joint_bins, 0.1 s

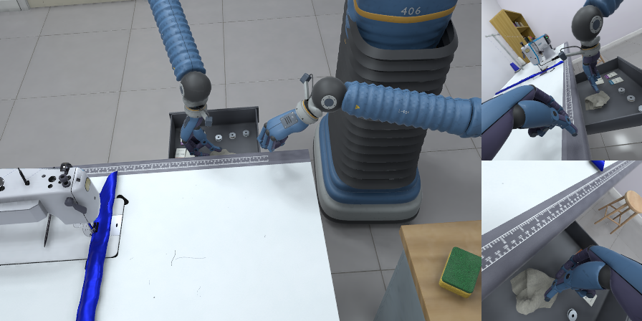R joints 59 105 -75 125 75 -62 108, 427 -608 42, 1 50 -86, 18 -85 -49, 13, tips 16 21 144, 15 65 143, 6 33 80, -9 31 70. L joints 87 -1 -86 99 63 -53 43, 500 -420 155, -19 -20 -96, -42 90 -10, 4, tips 17 -28 144, 15 -61 143, 6 -33 80, -8 -32 70. Torso joints 231. Camera 1383 -429 1148, -64 -6 -77, -3 100 -5

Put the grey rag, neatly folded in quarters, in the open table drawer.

127 127 129 131 117 124 138 31 128 128 128 128 128 128 128 128 128 128 128 128 128 128 128 128 128 128 128 10 128 128 128 128 128 128 128 128 128 128 128 128 128
